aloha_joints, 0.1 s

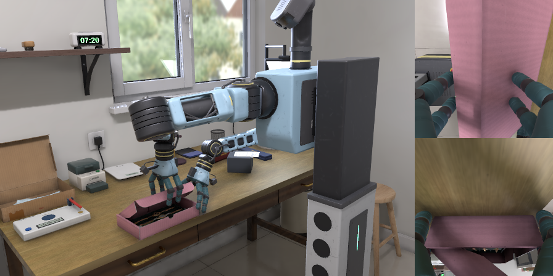R joints 48 0 -83 75 -120 51 70, 379 203 24, 0 58 -81, -100 0 0, 112, tips 19 -71 129, 19 71 129, -19 76 126, -19 -76 126. L joints 90 88 -113 131 -108 71 47, 341 324 100, 5 0 -100, 100 1 5, 67, tips 18 42 131, 19 -41 131, -19 -41 131, -19 42 131. Torso joints 691. Base. Camera -615 979 584, 73 -64 -25, -67 -74 -3
[1.570, 1.533, -1.972, 2.285, -1.884, 1.236, 0.819, 0.60, 0.018, 0.042, 0.131, 0.019, -0.041, 0.131, -0.019, -0.041, 0.131, -0.019, 0.042, 0.131, 0.846, 0.008, -1.455, 1.316, -2.091, 0.891, 1.215, 1.00, 0.019, -0.071, 0.129, 0.019, 0.071, 0.129, -0.019, 0.076, 0.126, -0.019, -0.076, 0.126, 0.691, 0.000, 0.000, 0.000]

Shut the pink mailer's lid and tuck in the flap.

[1.579, 1.374, -1.958, 2.098, -1.685, 1.330, 0.746, 0.59, 0.018, 0.041, 0.131, 0.019, -0.041, 0.131, -0.019, -0.042, 0.131, -0.019, 0.041, 0.131, 0.843, 0.002, -1.460, 1.304, -2.100, 0.887, 1.215, 1.00, 0.019, -0.071, 0.129, 0.019, 0.071, 0.129, -0.019, 0.028, 0.136, -0.019, -0.029, 0.135, 0.691, 0.000, 0.000, 0.000]
